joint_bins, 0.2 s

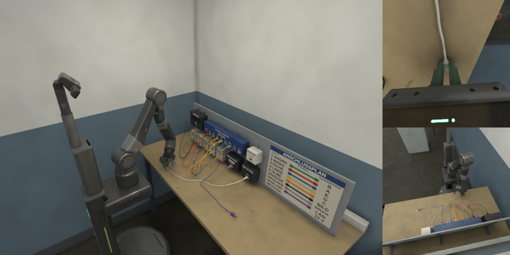R joints -7 47 111 49 30 -131, 381 82 17, -3 37 -93, -100 -6 0, 10. Torso joints 545. Base. Camera -244 -1195 1053, 50 74 -45, 82 -57 -3

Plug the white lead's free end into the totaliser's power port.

127 116 130 117 134 142 0 128 128 128 128
